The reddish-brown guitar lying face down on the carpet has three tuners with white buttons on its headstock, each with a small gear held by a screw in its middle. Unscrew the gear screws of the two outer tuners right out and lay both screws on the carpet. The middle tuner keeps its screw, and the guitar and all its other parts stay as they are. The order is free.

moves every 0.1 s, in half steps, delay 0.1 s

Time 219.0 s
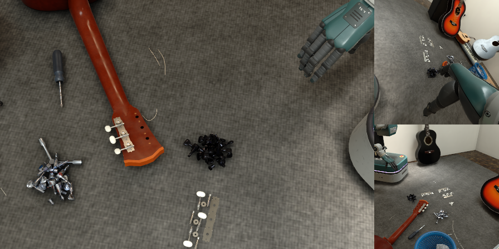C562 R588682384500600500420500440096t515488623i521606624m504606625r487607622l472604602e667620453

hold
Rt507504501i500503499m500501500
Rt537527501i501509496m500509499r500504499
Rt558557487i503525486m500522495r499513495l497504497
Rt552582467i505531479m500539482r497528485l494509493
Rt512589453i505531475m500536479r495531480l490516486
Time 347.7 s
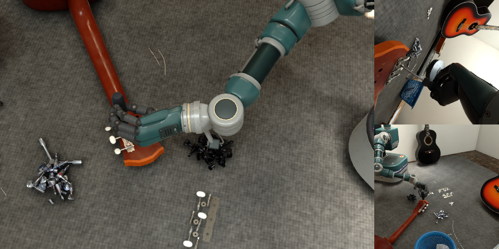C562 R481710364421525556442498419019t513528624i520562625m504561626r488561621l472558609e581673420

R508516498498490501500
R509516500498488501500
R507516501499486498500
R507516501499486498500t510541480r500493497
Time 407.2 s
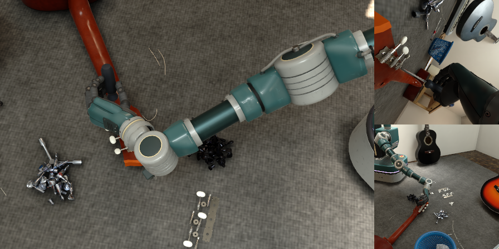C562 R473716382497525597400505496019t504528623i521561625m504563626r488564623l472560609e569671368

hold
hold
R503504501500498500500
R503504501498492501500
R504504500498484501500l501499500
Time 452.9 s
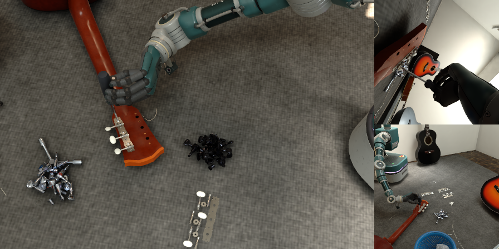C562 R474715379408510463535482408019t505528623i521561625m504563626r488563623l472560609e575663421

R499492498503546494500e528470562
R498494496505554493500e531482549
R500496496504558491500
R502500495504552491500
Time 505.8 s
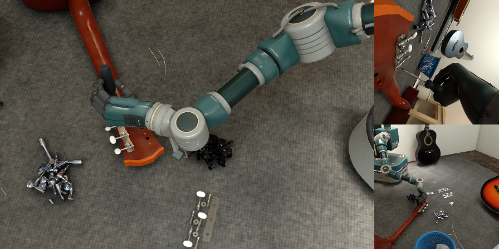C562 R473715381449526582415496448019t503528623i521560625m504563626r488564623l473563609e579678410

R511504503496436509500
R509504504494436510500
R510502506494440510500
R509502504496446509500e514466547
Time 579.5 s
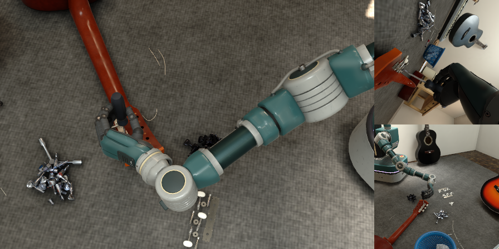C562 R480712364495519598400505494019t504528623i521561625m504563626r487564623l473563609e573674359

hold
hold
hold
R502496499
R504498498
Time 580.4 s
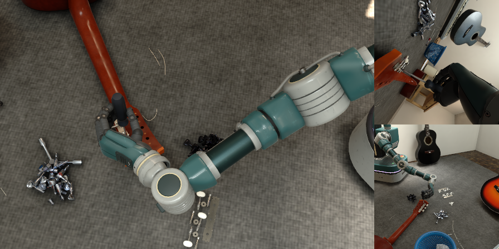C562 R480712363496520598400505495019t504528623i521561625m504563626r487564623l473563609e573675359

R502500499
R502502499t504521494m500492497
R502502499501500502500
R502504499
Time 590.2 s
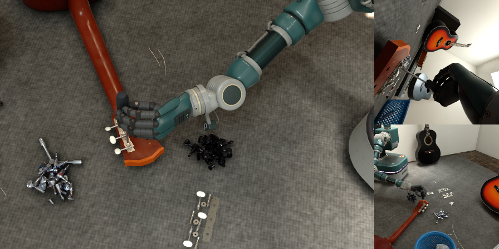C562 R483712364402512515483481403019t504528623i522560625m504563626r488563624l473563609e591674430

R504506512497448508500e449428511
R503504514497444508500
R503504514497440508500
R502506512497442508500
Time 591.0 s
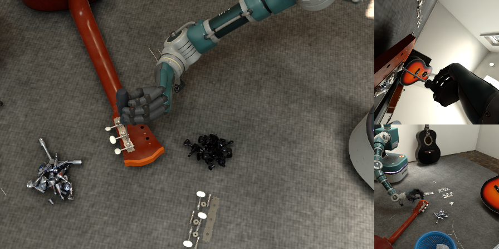C562 R483713366414500449550478416019t504528623i522561625m504563626r488563623l473563609e575667417

hold
hold
R503496501
R503488501503502501500
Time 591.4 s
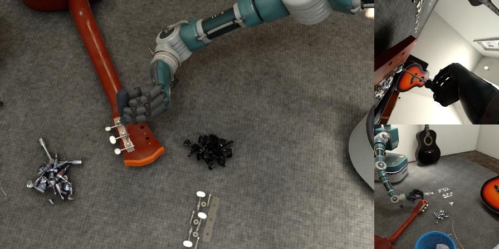C562 R483713366417499444555479419019t504528623i522561625m504563626r488563624l473563609e574667415

R503486501504516498500
R501486497503532496500
R503492492503548494500
R502494487504560491500
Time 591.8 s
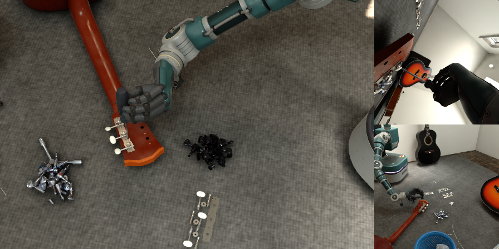C562 R483711366409502458541479411019t505528623i522561625m504563626r488563624l473563609e579662428

R504496486505560488500e538504541
R505498488504550491500e533522519
R503500489503542494500e535544502
R502500490503540494500e547572486
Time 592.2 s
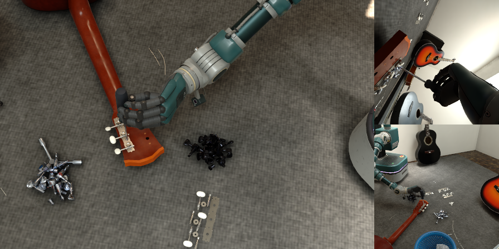C562 R483710365401509495503481402019t505528623i522561625m504563626r488563624l473563609e587666433

R500498491503540494500e551582473
R501496493503540494500e538570464
R498496492503540494500
R496498493505540493500
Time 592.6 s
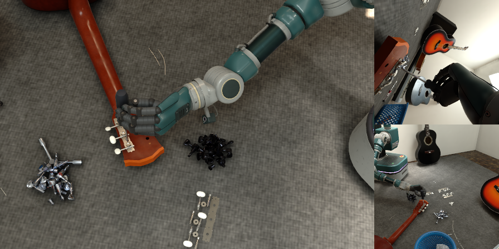C562 R483710364404514524474483405019t505528623i522561625m504563626r488563624l473563609e594680427

R496498493505544493500
R493498490506558490500
R491498487507574487500
R488498486508582485500
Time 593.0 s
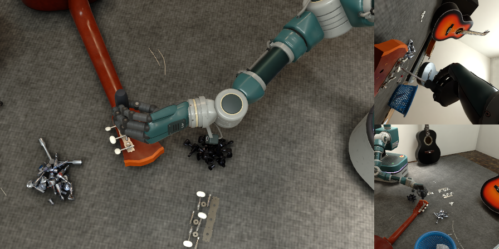C562 R482710364420518557441488420019t505528623i522561625m504563626r488563624l473563609e591688410

R487498489508582485500
R488496490507576487500
R489494492506566490500i498488496r500495498
R488494495507558492500
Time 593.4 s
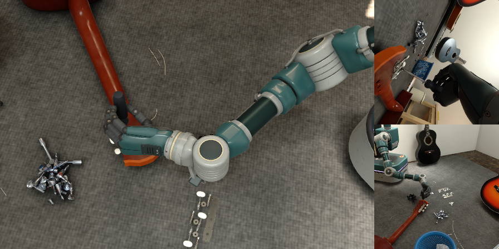C562 R481711364465521591407499464019t505528623i522561625m504563626r488563624l473563609e582688377

R490496498506548494500
R495498498504534495500
R498498501502518499500
hold
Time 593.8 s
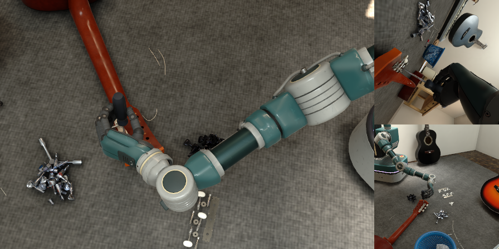C562 R480711364495519598400505494019t505528623i520561625m504563626r487563623l473563609e574675358

hold
R500496500
hold
Rt504522494m501493498r500497499
hold
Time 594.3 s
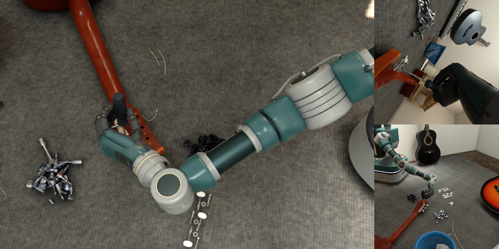C562 R480711364496519598400504495019t504528623i520561625m504563626r487563623l473563609e574675358

hold
hold
hold
hold
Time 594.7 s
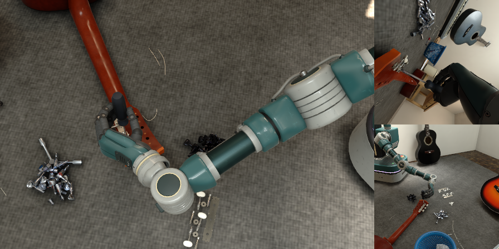C562 R480711364496519598400504495019t504528623i520560625m505562626r487563623l473563609e574675358

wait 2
R502498499
R502500499
R504502498
R502502499
R502502499
R502502499
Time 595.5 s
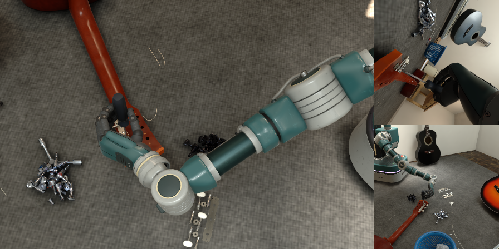C562 R480712363496519598400504495019t503528623i520560625m505562626r487563623l473563609e574675357

R502504499
hold
R503504501
hold
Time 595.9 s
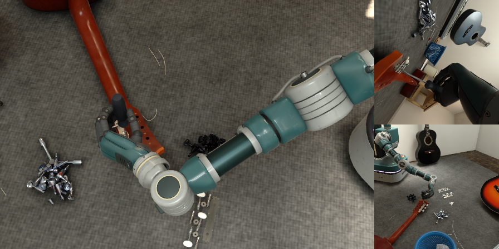C562 R480712363496519598400504495018t502528623i520560625m505563627r487564623l473563609e574674357

hold
R504504500498496501500
R504504500499492503500
R507504501499486503500
R508504498497478504500
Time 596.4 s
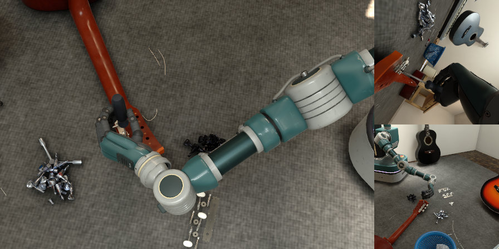C562 R480712363492519598400502491018t502528623i520560625m505563627r487564623l473563609e576679361

R510504502497468504500
R513506502497458506500
R515506503495448507500t508522494i500490496m500493497e543546620
R515506503496442509500e543530633
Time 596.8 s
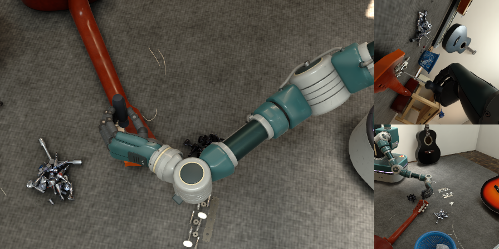C562 R481712363467521592406497467018t502528623i520560625m505563627r487564623l473563609e584690381

R516506505496438509500e540512635
R517506507496436509500
R515506508496436509500
R514508509494438510500
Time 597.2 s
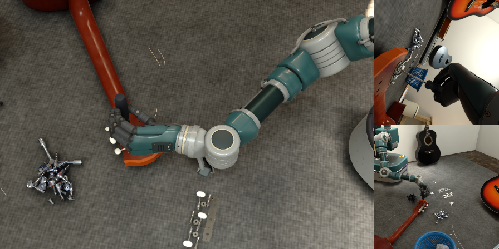C562 R482712363430519568429490430019t503528623i520560625m505563626r487564623l473563609e591689408

R512506510494438510500
R511506512496438509500
R510506511497444508500
R509506509497452506500
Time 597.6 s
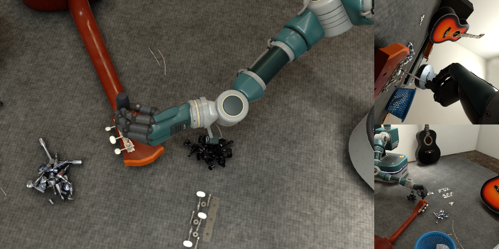C562 R483712364406514532466483407019t503528623i520560625m505563626r487564623l473563609e594681426

R506506508497454506500
R505506509497452506500e452420532
R504506512497448506500e443420516
R505506513497444506500e449440498
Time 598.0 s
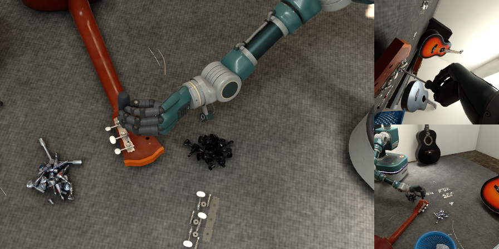C562 R484712364400509500499480402019t503528623i520560625m505562626r487563623l473563609e587667432

R503504514497440508500t509522494
R503506514497442508500
R503506510497448506500
R503506505497458504500
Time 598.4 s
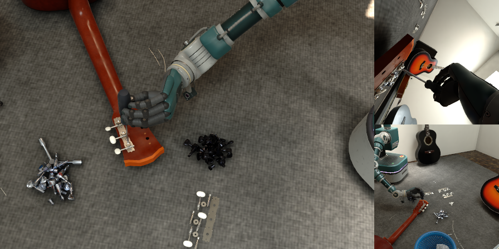C562 R484712366408502461538478410019t504528623i520560625m505562626r487563623l473563609e579665425

R502504504499470503500
R503504501501482502500
hold
hold
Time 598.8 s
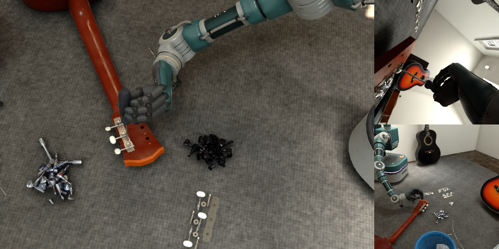C562 R484713366417499445554479419019t504528623i520560625m505562626r487563623l473563609e575667416

hold
R504496498
R503490501502502499500
R502488499504514498500
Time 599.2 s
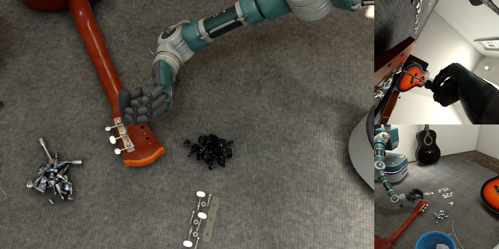C562 R484712366416500445554479418019t505527623i520560625m505562626r487563623l473563609e575666418

R502488495503530496500
R502490490503548494500t505523493i500489496m499493497
R502494487504562491500
R504496486505562488500e541508539
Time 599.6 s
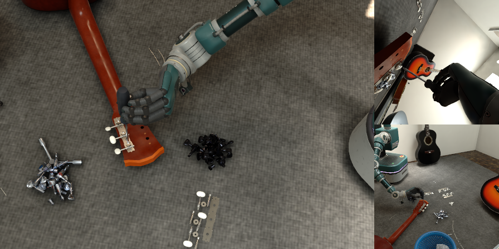C562 R483710365404504474525479405019t505528623i521561625m504562626r487562623l473563609e582662431

R505500488506550490500
R502498490505542493500
R500500491503540494500
R500498491503540494500e544576472
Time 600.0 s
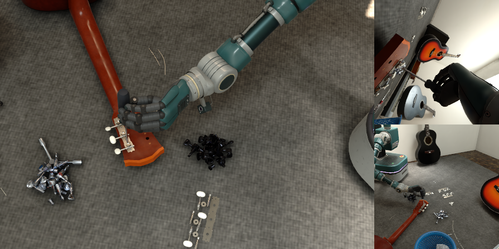C562 R483711364401511507491482402019t505528623i521561625m503562626r487562623l473563609e591672432

R498496492503540494500e525556466
R498496492503542494500t504522493m501494497e503536462
R496498493503542494500
R495500491505546493500
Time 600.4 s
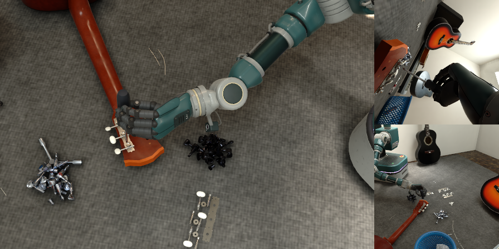C562 R483711364408516535462484409019t504528623i521560625m504563626r487563623l473563609e593681425

R490498489506562490500
R489498488509576486500
R487498489508584485500
R487496489509582486500
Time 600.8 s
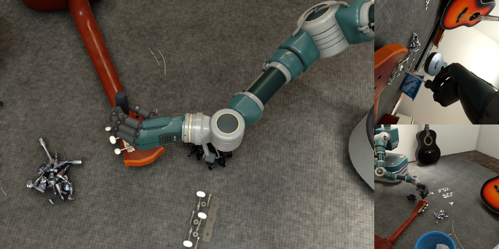C562 R481711364438520576422493438019t504528623i521560625m504563626r487563623l473563609e588689401

R488496490507574487500
R488494495506566490500
R489496497505556493500
R490498498504544495500
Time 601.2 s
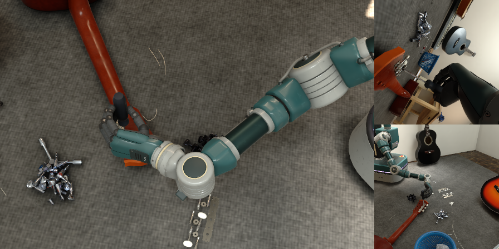C562 R480711364482521596402503481019t504528623i521560625m504563626r487563623l473563609e578683369

R496498500503530496500
R498496501502514499500
hold
hold
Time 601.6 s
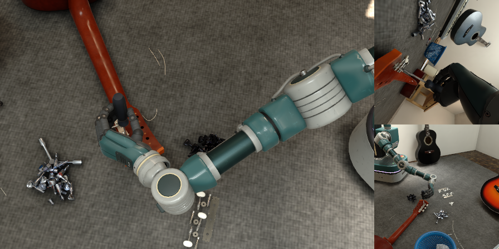C562 R480712363496519598400505495019t504528623i521560625m504563626r487563623l473563609e574675358

R500498500500500500500
hold
hold
R504496500
R506496499
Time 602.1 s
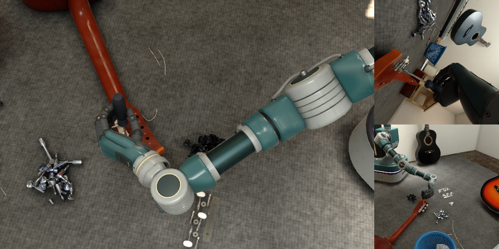C562 R480712363496519598400505495019t504528623i521560625m504563626r487563623l473563609e574675358

hold
R502498499
hold
R502500499
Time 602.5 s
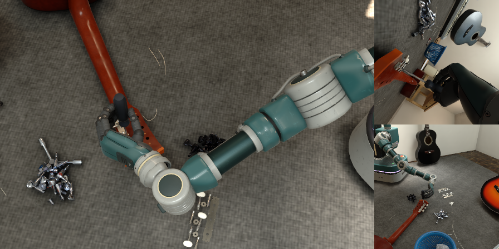C562 R481712363496519598400505495019t504528623i521560625m504563626r487563623l473563609e574675358

hold
R502502499
R502504499501500502500
R502504499
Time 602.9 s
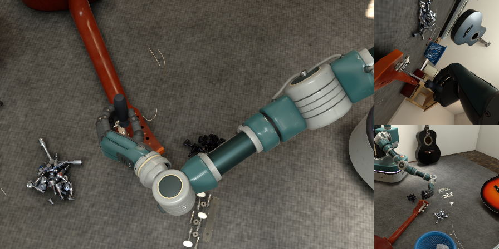C562 R481712363496519598400504495019t504528623i521560625m504563626r487563623l473563609e574675358

hold
hold
R503504501498496501500
R504504500498492501500
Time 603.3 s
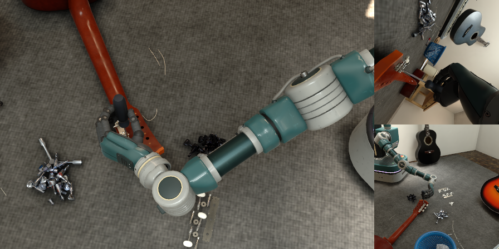C562 R480712363496519598400504495019t503528623i521560625m504563626r487563623l473563609e574675358

R505504502498486501500
R507504501497478504500
R510504502497468506500
R513506502497458506500
